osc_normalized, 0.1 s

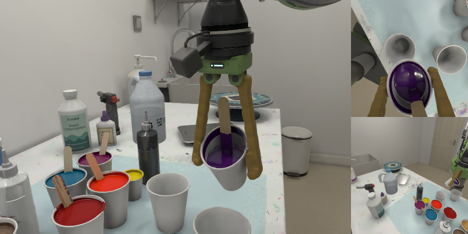R 235 387 165, 8 -6 -99, 69 72 1, 69. Camera -90 527 340, 94 -19 -29, -21 -98 -3

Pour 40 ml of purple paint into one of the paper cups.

[-0.030, 0.001, -0.007, -0.001, -0.008, -0.009, -0.31]
